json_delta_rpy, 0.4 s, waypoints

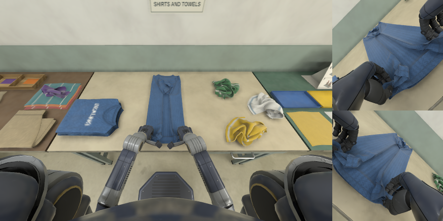R 371 -91 817, 4 0 -100, 99 16 4, 6, tips 17 41 121, 21 60 124, 4 64 124, -13 61 122, -28 63 110. L 376 100 816, 4 -1 -100, -98 18 -4, 6, tips 16 -41 121, 21 -61 124, 4 -63 124, -13 -61 122, -28 -63 109. Base. Head 0 54. Camera 104 0 1482, 58 0 -81, 0 -100 0

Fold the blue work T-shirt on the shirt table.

{"right": {"position": {"x": 6.9, "y": 1.3, "z": -2.8}, "rotation": {"roll": 0.0, "pitch": 0.1, "yaw": 0.0}, "grip": 0.00, "thumb": {"thumb_x": 0.0, "thumb_y": 5.6, "thumb_z": -1.1}, "index": {"index_x": 0.1, "index_y": -5.9, "index_z": -1.0}, "middle": {"middle_x": 0.0, "middle_y": -3.7, "middle_z": -0.3}, "ring": {"ring_x": 0.0, "ring_y": -2.8, "ring_z": 0.0}, "little": {"little_x": 0.0, "little_y": -2.9, "little_z": 0.0}}, "left": {"position": {"x": 5.9, "y": -1.1, "z": -3.4}, "rotation": {"roll": 0.0, "pitch": 0.3, "yaw": 0.0}, "grip": 0.00, "thumb": {"thumb_x": 0.0, "thumb_y": -5.5, "thumb_z": -0.9}, "index": {"index_x": -0.6, "index_y": 6.1, "index_z": -1.2}, "middle": {"middle_x": 0.0, "middle_y": 3.6, "middle_z": 0.0}, "ring": {"ring_x": 0.0, "ring_y": 3.5, "ring_z": -0.5}, "little": {"little_x": 0.0, "little_y": 3.4, "little_z": 0.0}}, "base": {"forward": 0.1, "left": 0.1, "turn_left": 0.0}, "head": {"pan": 0.1, "tilt": 0.0}}
